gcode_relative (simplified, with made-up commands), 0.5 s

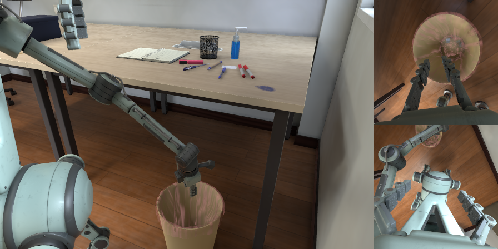R 331 42 949, 0 0 -100, 0 -100 0, 116. L 605 145 381, 12 40 -91, 28 -89 -35, 34. Camera 441 -592 1062, 18 86 -47, 98 -21 -1

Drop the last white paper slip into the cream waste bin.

T2 G91 G1 X32.0 Y-29.7 Z106.6 A-0.6 B-1.1 C0.1 S25.9
